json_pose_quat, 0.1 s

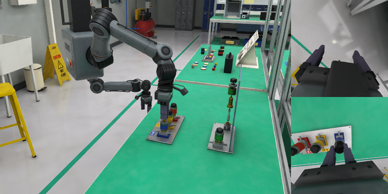R 179 -688 915, 0 0 -100, -69 -72 0, 28. L 461 41 564, 0 0 -100, 0 -100 0, 94. Base. Camera -407 -1630 1468, 42 82 -39, 89 -46 0
{"right": {"position": [0.179, -0.688, 0.915], "rotation": [0.001, -0.928, 0.373, 0.000], "gripper": 0.028}, "left": {"position": [0.461, 0.041, 0.564], "rotation": [0.000, -1.000, 0.000, 0.000], "gripper": 0.094}, "base": [0.000, 0.000, 0.000]}

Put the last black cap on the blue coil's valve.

{"right": {"position": [0.178, -0.688, 0.912], "gripper": 0.017}}
